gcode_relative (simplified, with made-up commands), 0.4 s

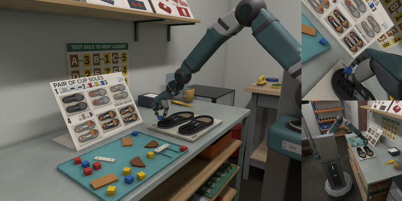R 68 -597 72, -9 -1 -100, 11 -99 0, 7, tips 15 31 124, 16 62 125, 7 45 63. Base. Camera 889 52 422, -73 -64 -25, -66 75 0

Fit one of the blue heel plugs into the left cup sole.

G91 G1 X-46.3 Y1.2 Z-11.2 A0.4 B-0.1 C-4.3 S0.0
